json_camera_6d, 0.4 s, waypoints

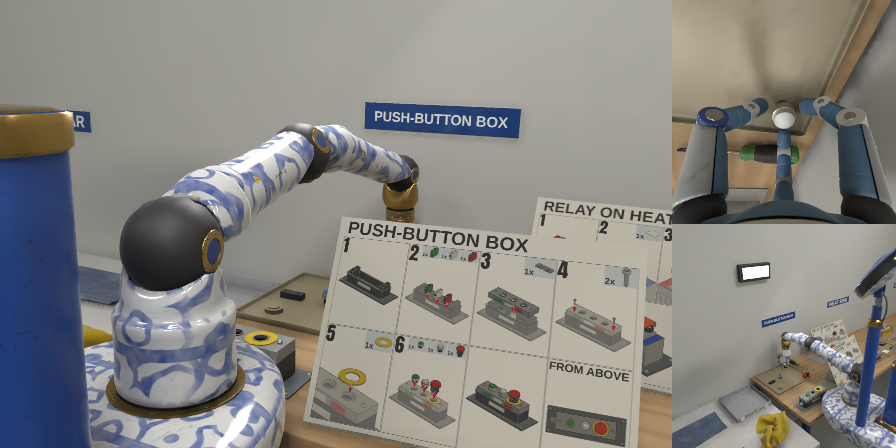R 136 136 1314, 2 95 30, 68 -24 70, 42, tips 0 -29 147, 25 14 146, -25 15 146. Base. Camera 468, 3 -97 -23
{"arm": {"position": [0.136, 0.136, 1.314], "rotation": [-0.734, -0.191, 0.652, 0.679, -0.237, 0.695], "gripper": 0.042, "thumb": [0.000, -0.029, 0.147], "index": [0.025, 0.014, 0.146], "middle": [-0.025, 0.015, 0.146]}, "base": [0.000, 0.000, 0.000]}

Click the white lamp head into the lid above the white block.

{"arm": {"position": [0.136, 0.136, 1.314], "rotation": [-0.728, -0.200, 0.656, 0.685, -0.231, 0.691], "gripper": 0.033, "thumb": [0.000, -0.024, 0.147], "index": [0.021, 0.012, 0.146], "middle": [-0.021, 0.013, 0.146]}, "base": [0.000, 0.000, 0.000]}
